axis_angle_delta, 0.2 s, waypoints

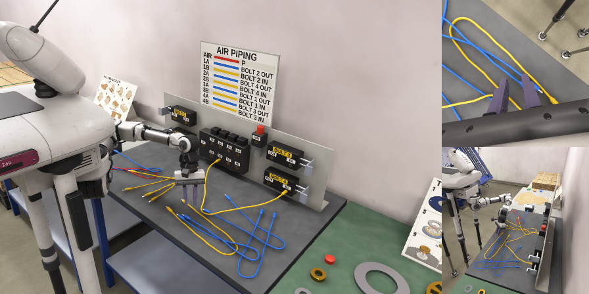R 544 -142 956, -21 -25 -94, -77 64 0, 23. Base. Camera -150 -853 1705, 69 57 -46, 65 -76 4

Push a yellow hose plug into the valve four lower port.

position: 0.0 6.4 0.0; rotation: -0.10 0.15 -0.98 11.7
base: 0.0 0.0 0.0
